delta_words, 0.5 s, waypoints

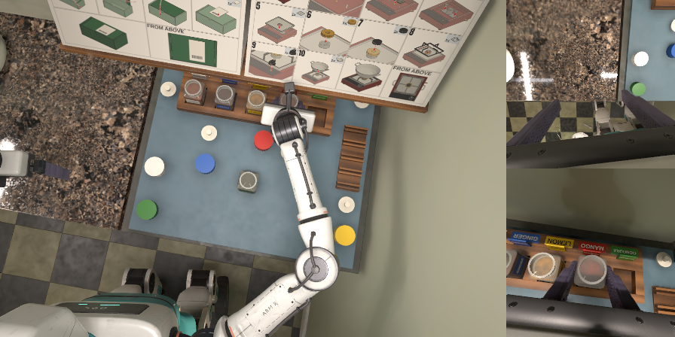R 108 1048 345, 9 85 52, 98 0 -18, 56. L -500 880 120, 0 100 0, 100 0 -2, 128. Base. Camera 1158, 1 99 15, 100 -1 0

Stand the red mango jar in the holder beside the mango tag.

R left 1 down 26 near 1 tipaway 0 close 10 L right 0 B500500500
